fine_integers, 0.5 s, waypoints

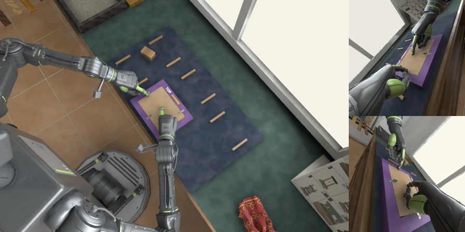R 461 -135 21, 30 15 -94, 71 63 33, 0, tips 33 78 94, 28 114 120, 5 40 64, -10 37 59, -22 38 55. L 475 67 38, 7 -13 -99, -60 79 -14, 0, tips 33 -78 94, 28 -106 122, 5 -40 64, -10 -38 58, -22 -38 54. Base. Camera 259 -359 1042, 23 20 -95, 64 -77 -1
46121,-13533,2052,12074,26329,3905,0,3270,7803,9439,2836,11363,11988,546,4035,6426,-960,3750,5877,-2199,3775,5457,47550,6690,3803,-9950,29480,-2192,0,3285,-7797,9426,2789,-10565,12249,531,-4013,6361,-993,-3803,5839,-2179,-3773,5445,0,0,0

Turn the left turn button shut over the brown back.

45980,-13590,1341,12106,26523,3495,0,3335,7872,9452,3035,9979,12411,549,4037,6416,-965,3776,5914,-2173,3768,5508,46428,4390,3396,-15181,26911,-1850,0,3313,-7836,9464,3099,-11702,11809,530,-4015,6352,-999,-3809,5833,-2176,-3726,5509,-6,-3,-3
